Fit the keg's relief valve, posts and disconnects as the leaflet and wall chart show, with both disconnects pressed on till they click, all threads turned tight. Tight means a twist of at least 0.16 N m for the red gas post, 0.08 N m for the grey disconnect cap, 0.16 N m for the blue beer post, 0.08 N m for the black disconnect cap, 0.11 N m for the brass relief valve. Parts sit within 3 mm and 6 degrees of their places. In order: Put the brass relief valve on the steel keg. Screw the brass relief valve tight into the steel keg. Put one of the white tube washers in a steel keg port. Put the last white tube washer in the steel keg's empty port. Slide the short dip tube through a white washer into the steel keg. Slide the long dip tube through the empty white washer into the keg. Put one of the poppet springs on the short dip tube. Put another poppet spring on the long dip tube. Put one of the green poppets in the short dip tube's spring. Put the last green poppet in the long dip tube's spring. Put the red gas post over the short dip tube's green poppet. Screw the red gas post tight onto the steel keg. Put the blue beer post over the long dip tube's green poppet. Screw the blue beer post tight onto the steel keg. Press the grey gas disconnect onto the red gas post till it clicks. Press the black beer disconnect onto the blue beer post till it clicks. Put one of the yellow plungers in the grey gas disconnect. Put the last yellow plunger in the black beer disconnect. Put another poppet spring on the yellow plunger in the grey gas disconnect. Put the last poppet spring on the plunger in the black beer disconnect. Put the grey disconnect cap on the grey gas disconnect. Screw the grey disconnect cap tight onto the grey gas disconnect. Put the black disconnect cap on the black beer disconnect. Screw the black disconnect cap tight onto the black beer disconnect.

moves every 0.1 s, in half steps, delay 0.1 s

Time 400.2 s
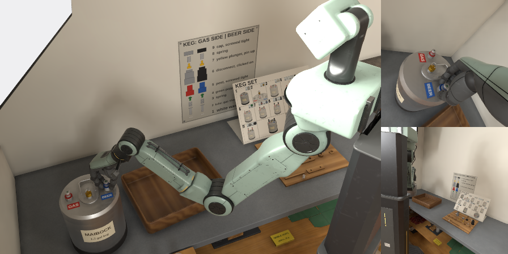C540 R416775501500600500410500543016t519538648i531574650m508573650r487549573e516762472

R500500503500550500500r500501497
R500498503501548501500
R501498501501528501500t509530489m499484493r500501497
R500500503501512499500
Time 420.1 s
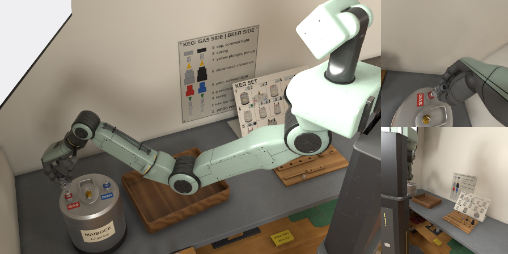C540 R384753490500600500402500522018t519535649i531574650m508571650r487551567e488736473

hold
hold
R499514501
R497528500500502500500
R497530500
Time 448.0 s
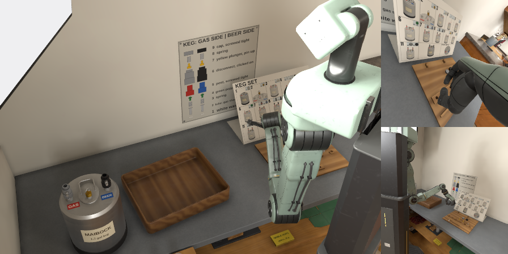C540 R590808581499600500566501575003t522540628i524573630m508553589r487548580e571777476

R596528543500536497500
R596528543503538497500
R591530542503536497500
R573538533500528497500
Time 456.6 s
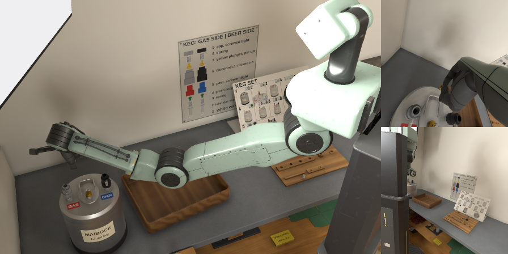C540 R390754506501600501490499600000t522547628i525566630m508553581r487549572e479721466

R475490429500490500500
R485506460
R495518488499498501500
R500516500
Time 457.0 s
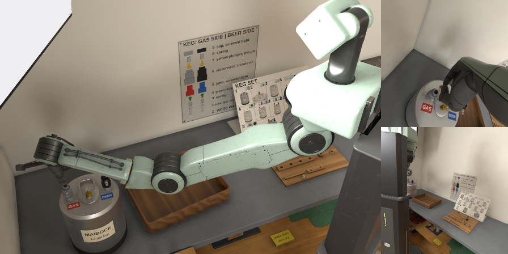C540 R384753490501600501483499599000t523547628i525566631m508553582r487549573e477719458

hold
hold
hold
hold
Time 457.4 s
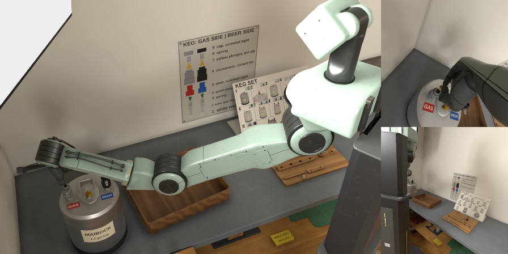C540 R384755490500600500483500598000t523547628i525566631m508553582r487549573e477719458

hold
hold
R500506500501500493500
R501510499502500489500
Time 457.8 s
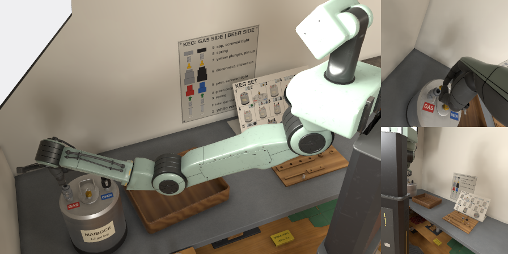C540 R384755490500600500483500598000t523547628i525566631m508553582r487549573e477719458

R500512497504500487500
R501514499505498486500
R503512500504498490500
R501512501
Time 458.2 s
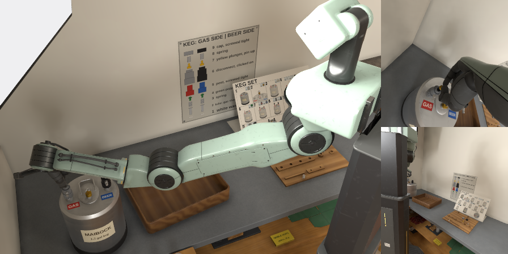C540 R385758490510599503482499598000t523547628i525566631m508553582r487549573e474712457

R501508501t500501500i501498499
hold
hold
R500500500
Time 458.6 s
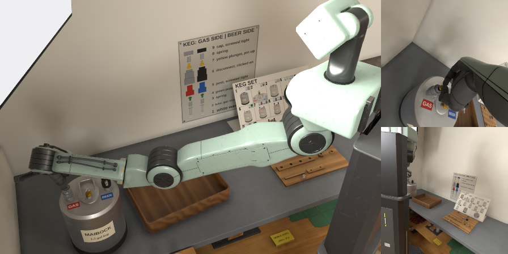C540 R385759490512599504482499598000t523547629i525566631m508553582r487549573e474711457

hold
R500500500
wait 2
R500504500
R500508500
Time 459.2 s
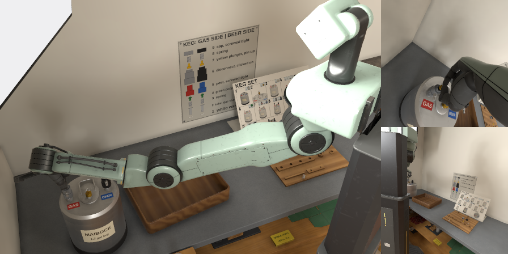C540 R385760490512599504482499598000t523547629i525566631m508553582r487549573e474711457

R501510499
R500512500
R500512500
R500508500
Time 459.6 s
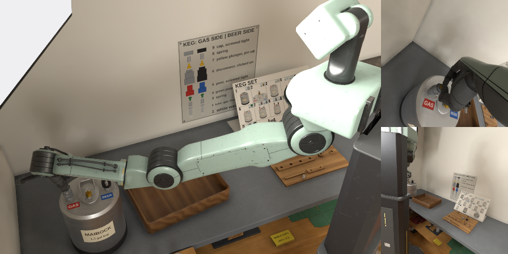C540 R385762490512599504482499598000t523547629i525566631m508553582r487549573e474712457

R500504500
hold
R501500501
hold
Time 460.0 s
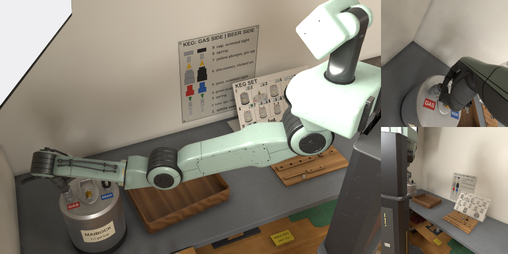C540 R385763490512599504482499598000t523547629i525566631m508553582r487549573e474712457

hold
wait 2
Rt499500500i500499500
Rt500499500i500501500
hold
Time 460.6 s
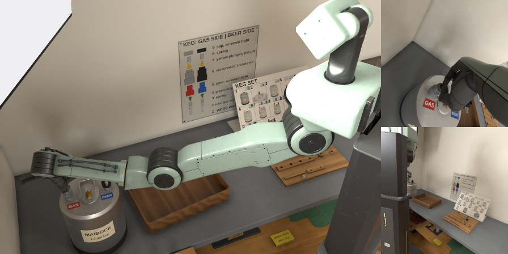C540 R385763490512599504482499598000t522547629i525566631m508553582r487549573e474712457

Rt501498500i500502500
Rt500495500i499505500m500500504r500499503
Rt500495500i499506500m500500506r500499505
Rm500500506r500499505
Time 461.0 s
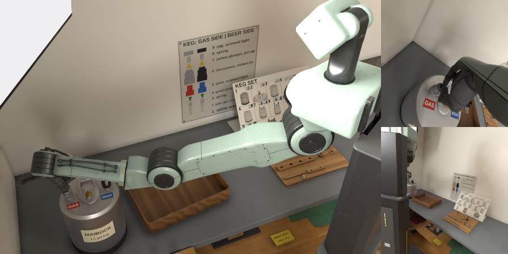C540 R385763490512599504482499598000t523544629i525568631m508553583r487549573e474712457

Ri499502500r500500504
Rt500499500
Rm500500501
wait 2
R509484514500502500500
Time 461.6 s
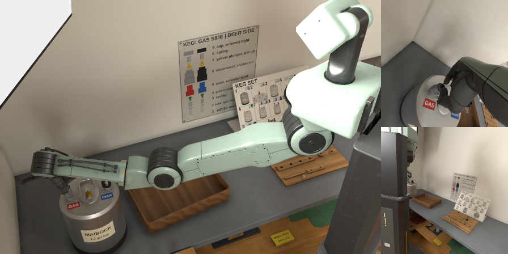C540 R385763490512599504482499598003t523540629i524573631m508553589r487549579e474712457

R520470532500506500500
R536478562501510501500
R550494585501512501500
R557502595500514500500
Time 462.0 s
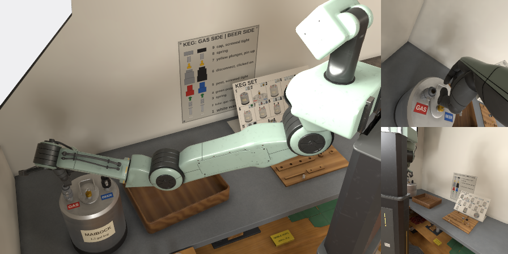C540 R391759500511599504487498599003t523540629i524573631m508553589r487549579e478720463

R557502595500516500500
R556500593500514500500
R557500592501514499500
R559502593501516499500
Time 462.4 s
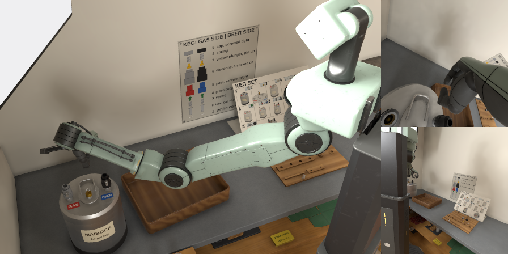C540 R402759518510599502497498600003t523540629i524573631m508553589r487549579e482727472

R559502593501514501500
R563504589501514501500
R568506586501514501500
R572510581501516501500
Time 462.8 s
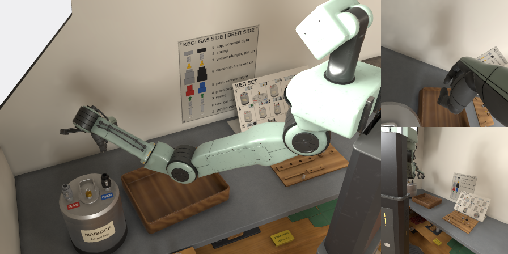C540 R415759539510600502508498600003t523540629i524573631m508553589r487549579e488732482

R576512577501516499500
R579516571501514499500
R582520568501514501500
R586522563501514501500
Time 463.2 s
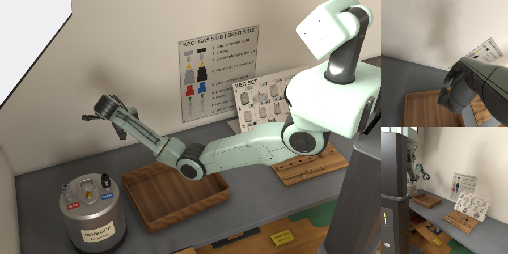C540 R432762556509600501520497598003t523540629i524573631m508553589r487549579e497739491

R588522558500514500500
R589524553501516499500
R591526552503516500500
R592528553501514501500
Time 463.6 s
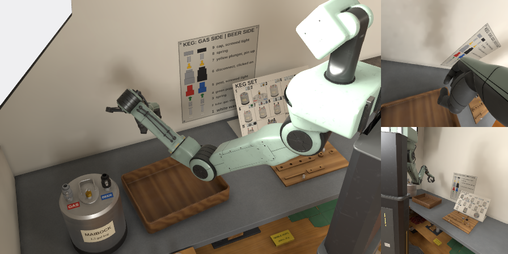C540 R452767569508600500531497595003t523540629i524573631m508553589r487549579e507747496

R591526555500514500500
R591526555500514500500
R591526552500514500500
R591526552503514500500
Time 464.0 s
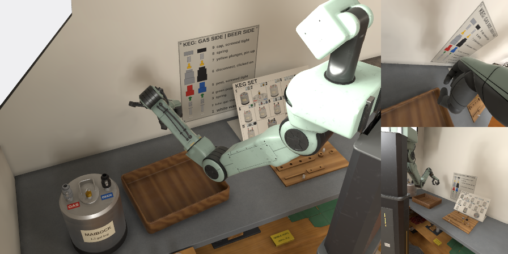C540 R475774583507600499542498591003t523540629i524573631m508553589r487549579e521754502

R591526552503514500500
R591526552500514500500
R591526552500514500500
R592526550501516501500
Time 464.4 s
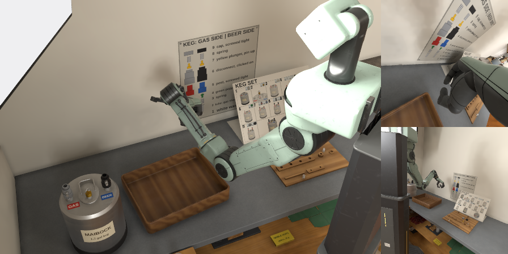C540 R493779593506600499551497586003t523540629i524573631m508553589r487549579e529756505

R595526547501516501500
R596528540503514500500
R599528533503514500500
R601526526501516501500
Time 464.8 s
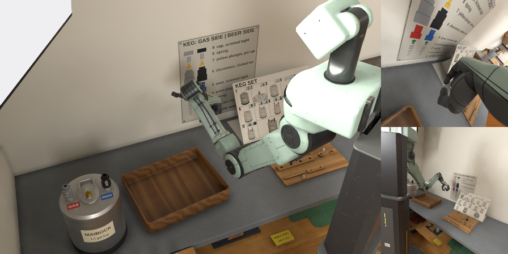C540 R514785604505600499560498580003t523540629i524573631m508553589r487549579e538758508

R602526519501516501500
R604528510503514500500
R603528502503514500500
R605528494500514500500
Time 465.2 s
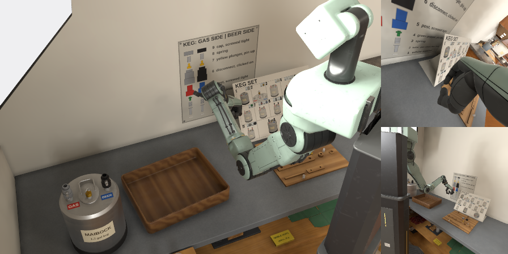C540 R537792608504600499569498572003t523540629i524573631m508553589r487549579e548762508

R604526489500514500500
R606528487500516500500
R604528489501516499500
R603526487503514500500
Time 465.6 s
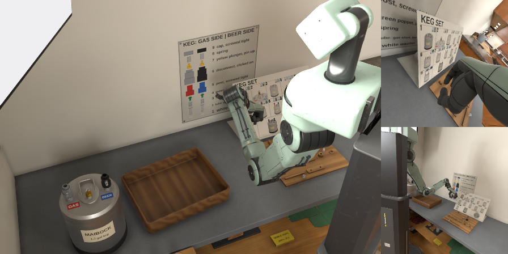C540 R561798606503600499577499564003t523540629i524573631m508553589r487549579e558766504

R604526486501514501500
R604526486500514500500
R604528486500514500500
R603528487500514500500
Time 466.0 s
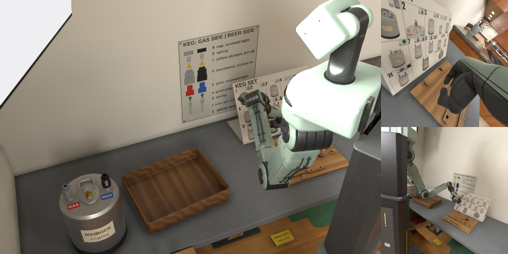C540 R584804604502600499583499555003t523540629i524573631m508553589r487549579e566768501

R604526489501514499500
R603526487501514499500
R604526486500514500500
R604528486501516501500
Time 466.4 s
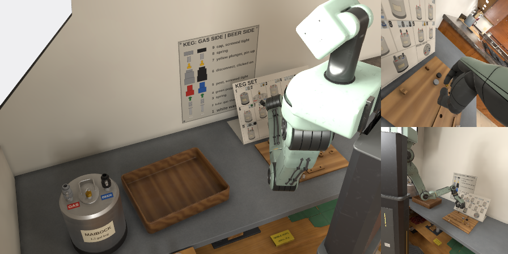C540 R607810601501600499589500546003t523540629i524573631m508553589r487549579e574769499

R600528488503514500500
R583536491501512499500
R562544494501508499500
R532542497501504499500
